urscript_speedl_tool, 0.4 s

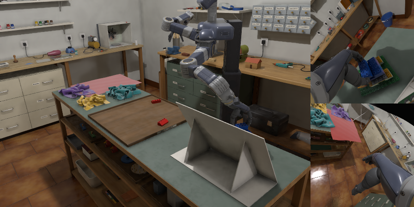R 170 396 2349, 0 100 0, -99 0 13, 96, tips 15 -12 123, 21 106 124, 4 106 125, -13 107 122, -28 104 102. L 376 590 1081, 1 100 0, -96 1 -27, 58, tips 15 -11 124, 24 -83 126, 7 -84 125, -10 -42 56, -22 -42 51. Base. Camera 707, -2 39 92, 100 5 0

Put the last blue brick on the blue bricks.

speedl(in_tool([0.000, 0.000, 0.000, 0.00, 0.00, 0.00]), a=5) # right
rq_move(0) # right
set_thumb([0.000, 0.000, 0.000]) # right
set_index([0.000, 0.000, 0.000]) # right
set_middle([0.000, 0.000, 0.000]) # right
set_ring([0.000, 0.000, 0.000]) # right
set_little([0.000, 0.000, 0.000]) # right
speedl(in_tool([0.005, 0.001, 0.040, 0.00, 0.00, 0.00]), a=5) # left
rq_move(140) # left
set_thumb([0.000, 0.000, 0.000]) # left
set_index([0.000, 0.000, 0.000]) # left
set_middle([0.000, 0.000, 0.000]) # left
set_ring([0.000, 0.000, 0.000]) # left
set_little([0.000, 0.000, 0.000]) # left
set_base([0.000, 0.000, 0.000])
